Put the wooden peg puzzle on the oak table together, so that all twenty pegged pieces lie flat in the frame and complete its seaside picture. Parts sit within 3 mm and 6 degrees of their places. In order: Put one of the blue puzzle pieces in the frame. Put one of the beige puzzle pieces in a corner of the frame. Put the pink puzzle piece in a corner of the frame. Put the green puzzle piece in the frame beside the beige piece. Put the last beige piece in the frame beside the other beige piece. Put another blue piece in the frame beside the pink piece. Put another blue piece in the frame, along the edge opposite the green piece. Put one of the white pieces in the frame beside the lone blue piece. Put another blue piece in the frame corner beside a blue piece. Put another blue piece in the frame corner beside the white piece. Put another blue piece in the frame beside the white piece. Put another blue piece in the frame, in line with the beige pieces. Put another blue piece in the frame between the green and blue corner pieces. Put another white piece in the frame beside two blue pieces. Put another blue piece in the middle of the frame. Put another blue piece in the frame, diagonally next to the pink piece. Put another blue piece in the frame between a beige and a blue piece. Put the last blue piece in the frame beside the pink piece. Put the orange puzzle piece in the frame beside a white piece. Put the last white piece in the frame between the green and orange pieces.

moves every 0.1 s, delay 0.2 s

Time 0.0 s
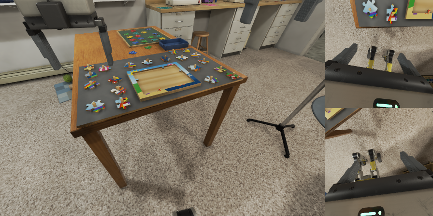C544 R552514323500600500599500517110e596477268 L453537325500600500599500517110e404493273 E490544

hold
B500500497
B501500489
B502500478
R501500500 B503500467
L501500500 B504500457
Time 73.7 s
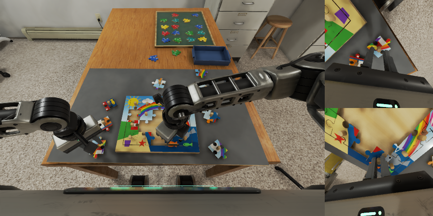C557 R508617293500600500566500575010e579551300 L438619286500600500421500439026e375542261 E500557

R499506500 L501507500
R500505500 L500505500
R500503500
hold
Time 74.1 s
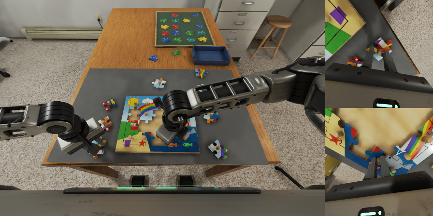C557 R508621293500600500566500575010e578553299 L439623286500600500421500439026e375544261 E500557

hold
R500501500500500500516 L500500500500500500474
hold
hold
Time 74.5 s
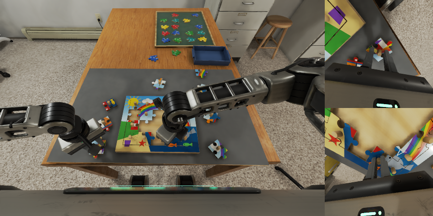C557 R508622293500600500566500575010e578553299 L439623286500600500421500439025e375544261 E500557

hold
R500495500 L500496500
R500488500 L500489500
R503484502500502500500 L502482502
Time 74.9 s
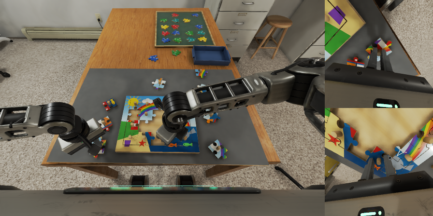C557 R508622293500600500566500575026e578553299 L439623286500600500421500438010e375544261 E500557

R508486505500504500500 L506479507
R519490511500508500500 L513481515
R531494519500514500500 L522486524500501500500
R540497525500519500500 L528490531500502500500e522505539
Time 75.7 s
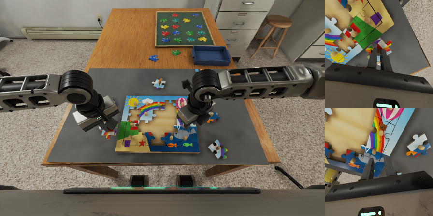C557 R528615305500600500586500551026e595546293 L453612302500600499420499440010e384544277 E500557

R543501527500520500500 L530501533501502500500
R535502522500516500500 L524502527
R524504514500510499500 L516503518500501500500
R513505507500506499500 L509503510
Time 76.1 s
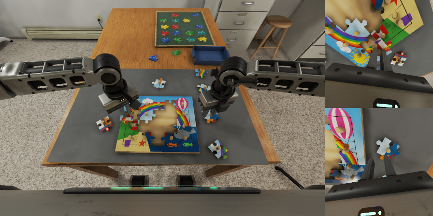C557 R547615316500600500597500523026e607543283 L466612316500600500418499442010e398547290 E500557

R505505503 L504504504
R501504501 L500504501
hold
hold
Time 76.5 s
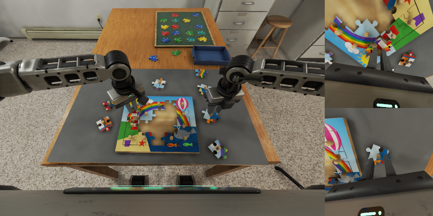C557 R552617319500600500599500515026e610543281 L470614320500600500418499443010e403549294 E500557

hold
R499503500 L500505499
R499507500 L500510499500499500500
R500510499500500501500 L500512500
R500510500 L500512500
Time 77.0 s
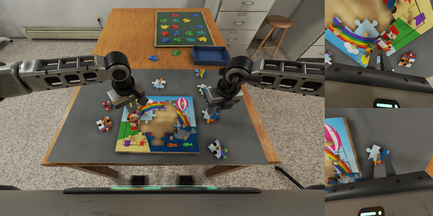C557 R552617319501600500599500515026e610543281 L470615320500600500418499443010e403549294 E500557

R500509500 L500510500
R500507500 L500508500
R500505500 L500505500
R500504500 L500504500
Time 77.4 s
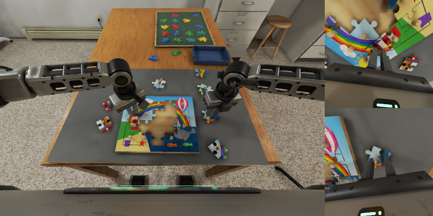C557 R552622319500600500599500515026e609545281 L469620320499600500418499442010e404551293 E500557

hold
hold
hold
R500500500500500500474 L500500500500500500516
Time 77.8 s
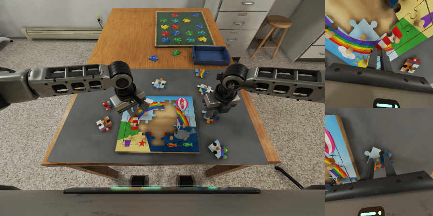C557 R552623319500600500599500515026e609546281 L470621320500600500418500442010e404552293 E500557

hold
hold
hold
R500496500 L500496500
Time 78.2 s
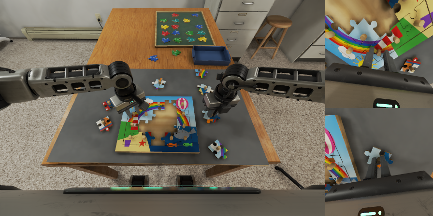C557 R552623319500600500599500515010e609546281 L470621320500600500418500442026e404552293 E500557

R500488500 L500488500
R497482499500502500500 L502484503500498500500
R493480498500505500500 L505485507500493500500
R485482496500511500500 L509490516499484499500
R475485492500518500500 L515494527498474498500
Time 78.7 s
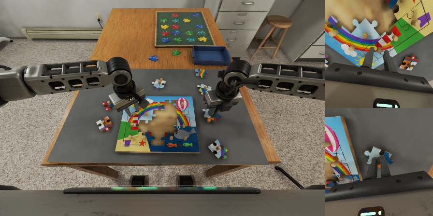C557 R551619319500600500599500514010e609544281 L470617320500600500419500442026e404551294 E500557

R468490490500524500500 L520498534498467497500e525503513
R464494489500527500500 L523499538498463497500e529502514
R462497488500528500500 L523500540499461496500e530503512
R462500488500528500500 L523500540500461496500e531503511
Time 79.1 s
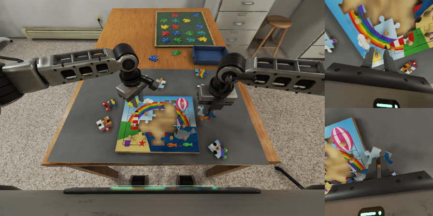C557 R542613316500600500599500489010e606544285 L476614330503600498444500417026e411551298 E500557

R462501488500528501500 L523500540500461496500
R463500488500528501500 L524499541501461496500
R464500489500527500500 L523500541502462496500
R465501489500526500500 L521501539502464496500
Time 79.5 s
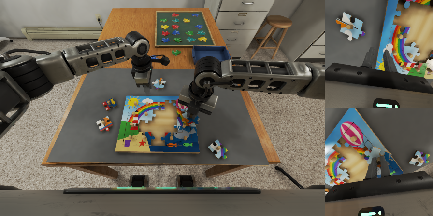C557 R525612311500600500587500450010e595549292 L486614347509600499499499400026e425552303 E500557

R471502491500522501500 L517503532502470497500
R481502494500515501500 L511504522502480499500
R490503496500508500500 L506504513502489500500
R496504499 L502505506
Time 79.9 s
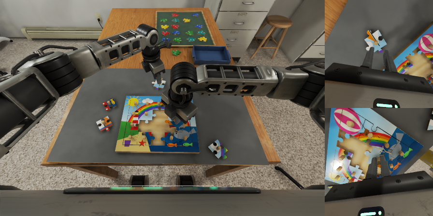C557 R510612306500600500563501422010e582554297 L495615363513599506549499413026e442552305 E500557

R499504500 L500504501
L500502500
hold
hold
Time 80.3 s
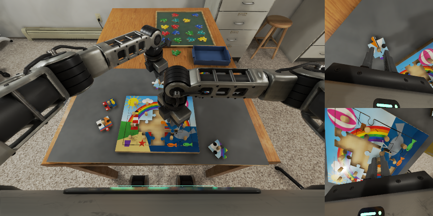C557 R508614306500600501557500418010e580556297 L497616366513599509558500418026e446552305 E500557

R501505500 L500504500
R501510500 L500507499500500499500
R501513500 L500509499
R500512500 L500510500
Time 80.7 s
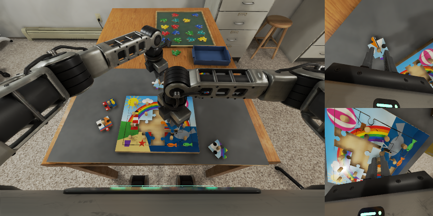C557 R508614306500600501557501418010e580556297 L497617367512599509557500418026e447552305 E500557

R500510500 L501510500
R500508500 L500508500
R500505500 L500505500
R499503500 L500503500
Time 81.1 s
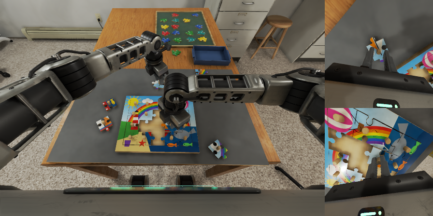C557 R508620306500600500557500418010e579558296 L497621366513599509558500418026e448554304 E500557

R500502500
R500501500 L500501500
hold
hold
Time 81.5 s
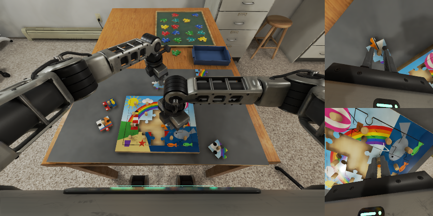C557 R508621306500600500557500418010e579559296 L497623366513599509558500418026e448554304 E500557

R500500500500500500516 L500500500500500500474
hold
hold
hold
R500499500 L500498500
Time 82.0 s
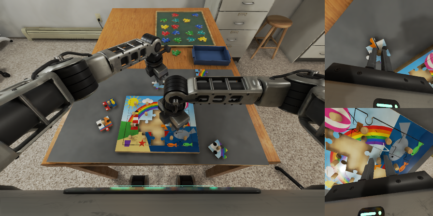C557 R508621306500600500557500418026e579559296 L497623366513599509557500418011e449554304 E500557

R500493500 L500492500
R501486500 L500485500500501500500
R503485499 L500481497500505500500
R506488497 L500480493500511500500e486491504
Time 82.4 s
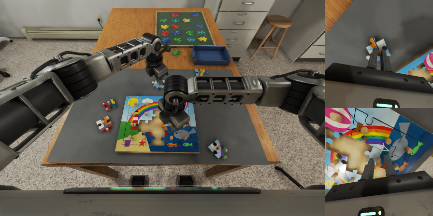C557 R508620306500600500557500418026e579559296 L497622366513599509558500418010e448554304 E500557

R513492493 L501483487500522500500
R519496490 L501487481500531500500
R522499489 L501492478500537500500
R523500488 L500496476499540500500
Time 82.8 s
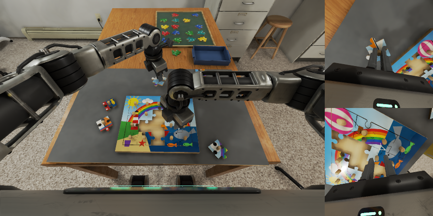C557 R511615304500600501557501418026e583556296 L497614363515599507542500409010e442551305 E500557

R524500488 L500499475499541500500
R524500488 L500500476500541500500e492498500
R523500488 L500500476500541500500
R523500488 L500500476500541500500
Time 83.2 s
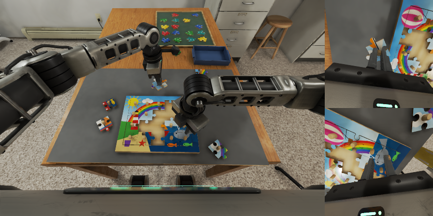C557 R521614299500600501557501418026e593555291 L497611353516599497485500401010e436551305 E500557

R524500488 L500501476500541500500
R524500488 L499500476500541500500
R524501488 L499500476500541500500
R524501488 L499500477500541500500
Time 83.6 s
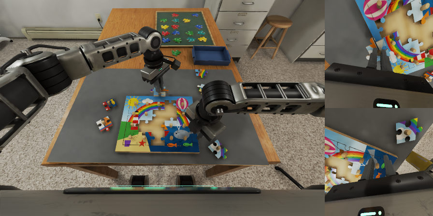C557 R531614294500600501557501418026e603553284 L497612343512599489431500428010e434551305 E500557

R523500488 L499500477500540500500e499495502
R523500488 L498500477500540501500
R522501488 L498500478500541501500
R521502489 L499500478499541500500
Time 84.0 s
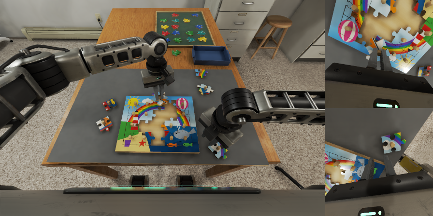C557 R541615288500600501557501418026e612550275 L496612333503599485402500481010e433550305 E500557

R516502492 L499500479499539500500
R509503495 L499501481500535500500
R504505498 L499502486500526500500
R501506500 L500503492500516500500
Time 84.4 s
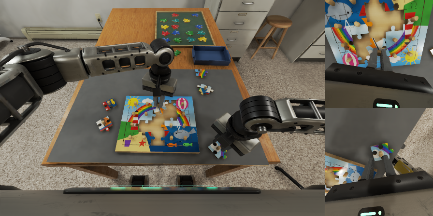C557 R550615284500600501557501418026e618546266 L496612323493599485408500540010e432549305 E500557

L500504497500507500500
L500504499
L500503500
hold
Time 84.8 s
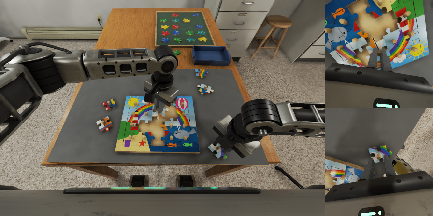C557 R551617283500600500557500418026e619546265 L495613319490599488423499563010e433549305 E500557

hold
hold
R500504500 L500505499
R501507500 L499510499
R501509500 L499512499
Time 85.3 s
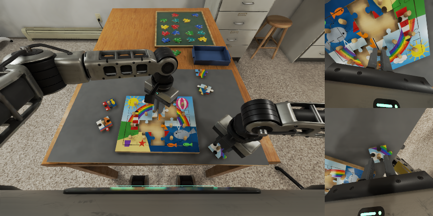C557 R551617283500600500557500418026e619546265 L495614319490599488422499563010e433550305 E500557

R501510500 L500511500
R500510499 L501510500
R499508500 L500508500
R500505500 L500506500
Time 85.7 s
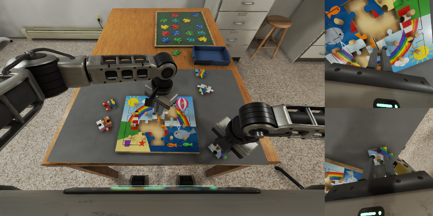C557 R551621283500600500557500418026e619548265 L495618319490599488422500563010e433552304 E500557

R500503500 L500504500
L500502500500501500500
hold
R500500500
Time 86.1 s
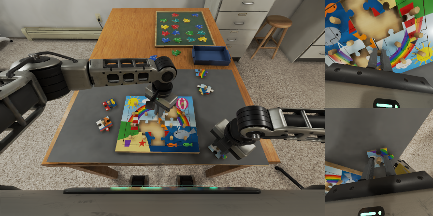C557 R551623283500600500557500418026e618549265 L495621319490599488422499563010e433553304 E500557

hold
R500500500499500499474
hold
R500499500500500500500 L500500500500501500516
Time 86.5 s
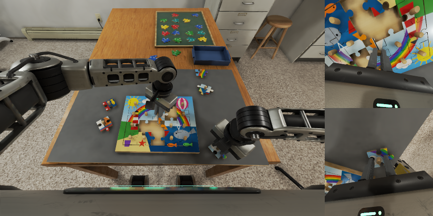C557 R551623283500600500557500418025e618549265 L495621319490599488423500564010e434553304 E500557

R500493500
R500485501 L500499500
R497480503500498500500 L500492500
R492480506500495500500 L499485501e497490503
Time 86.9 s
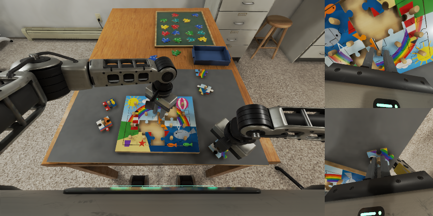C557 R551621283500600500557500418010e618549265 L495621319489599488423500564026e434553304 E500557

R485483512500491500500 L495484502500496500500e491489502
R479488517500487500500 L488488503501490499500
R475492520500484500500e479501531 L479493506501480499500
R474496521500483500500 L470496509502471499500
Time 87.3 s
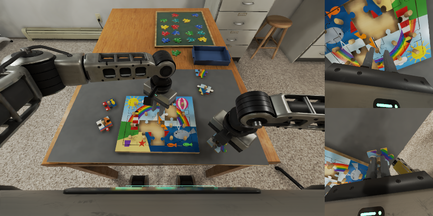C557 R546613287500600500565500424010e616547269 L494616319490599488421500561026e432550305 E500557

R473499522500483500500 L463499510503466499500
R473500522500483500500 L461500511503464499500
R473500522501483501500 L460501511503464499500
R473499523501483501500 L460500512503464500500
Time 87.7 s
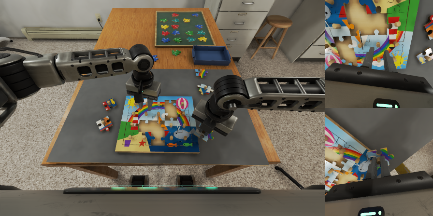C557 R535612296500600500582499443010e607548282 L480614323497599489402500522026e418550301 E500557

R473499522500483500500 L460500512503463501500
R473500522500483500500 L459500512503463501500
R473500522500483500500 L459501512503463502500e475494483
R474500521501483501500 L459500512503464502500
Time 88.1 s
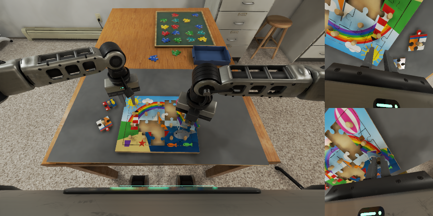C557 R523612306500600500594500466010e595549292 L463614328502600493406500467026e404550294 E500557

R475501520501483501500 L461501511503465502500
R477502519500485500500 L464502510502468502500
R483502514500489500500 L474504507501477502500
R490502509500494500500 L484505504501486502500
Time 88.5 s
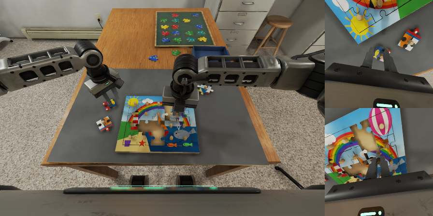C557 R514612314499600500599501487010e584548299 L448614333502600499431500428026e393548286 E500557

R496503504500497500500 L493505502501493501500
R499504501 L498506501500498500500
R500504500
hold
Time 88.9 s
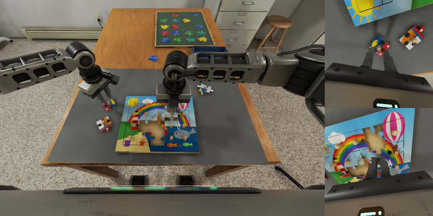C557 R508613319500600500600500499010e578548301 L439616335500600500452500412026e391548283 E500557

hold
hold
R500505499 L501503500
R500510499 L501507500
R500512500 L500510500
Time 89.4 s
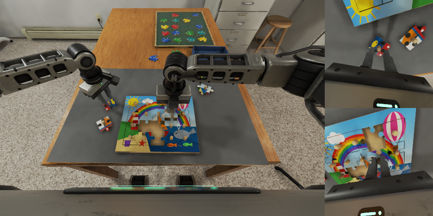C557 R508614319500600500600500499010e578549301 L440617335500600500451500413026e391548284 E500557

R500511501 L500510500
R500510500 L500509500
R500508500 L500508500
R500506500 L500506500
